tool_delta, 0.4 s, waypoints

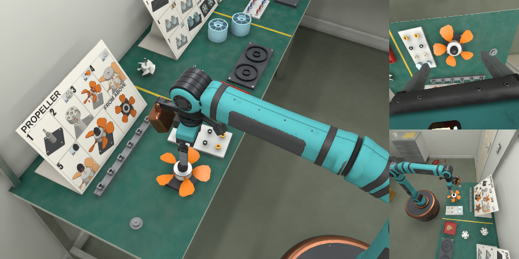R 7 881 581, 0 100 0, -30 0 -95, 109. Camera 1920, 2 81 58, 100 -2 0

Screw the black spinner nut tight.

R501500496500500502500
